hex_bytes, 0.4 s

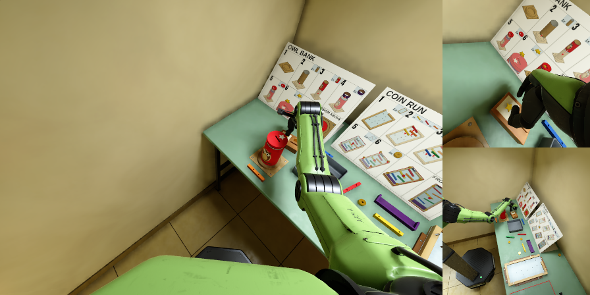R 298 651 529, -9 99 -8, 41 11 91, 12, tips 17 27 105, 18 65 106, 6 43 73, -10 40 65. Base. Camera 722, 0 83 56, 100 0 0

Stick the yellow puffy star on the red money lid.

8088028328037FF7E3DA88007F680F7F481980A8008008008007FF810800800800
